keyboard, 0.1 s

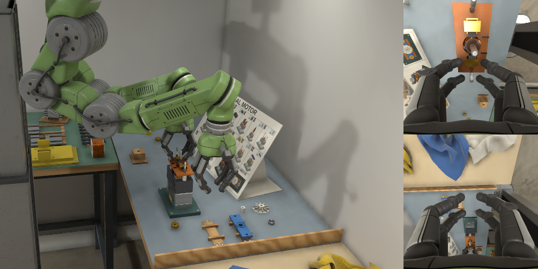R 70 628 1075, 0 100 0, -96 0 -29, 20, tips 18 -18 147, 18 18 146, -18 18 147, -18 -18 147. L -31 742 1452, 0 100 0, -96 0 -29, 32, tips 18 25 146, 18 -23 146, -18 -19 146, -18 19 146. Base. Camera 1703, 3 42 91, 100 -7 0

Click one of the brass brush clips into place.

L> r3 x4 middle 0 -1 0
